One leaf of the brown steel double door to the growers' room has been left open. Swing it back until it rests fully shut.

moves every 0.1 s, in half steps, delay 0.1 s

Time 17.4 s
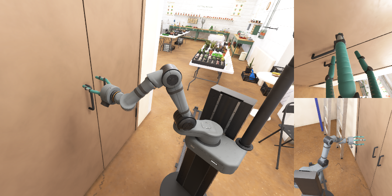C531 R426599439422506562475406478096e530558399

hold
hold
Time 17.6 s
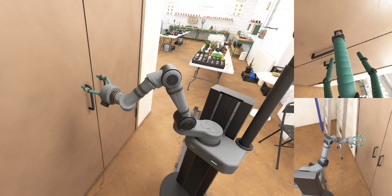C531 R426599439423506563474406478114e530558398

hold
hold
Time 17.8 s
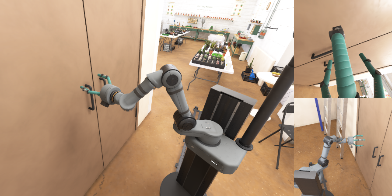C531 R426599439423506563474406478127e530558398

hold
hold
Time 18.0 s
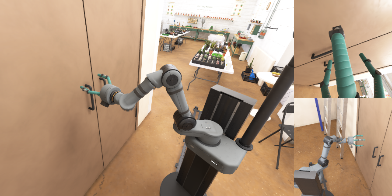C531 R426599439423506563474406478127e530558398

hold
hold
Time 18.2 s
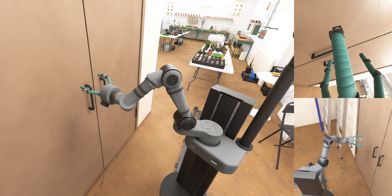C531 R426599439423506563474406478127e530558398

hold
hold
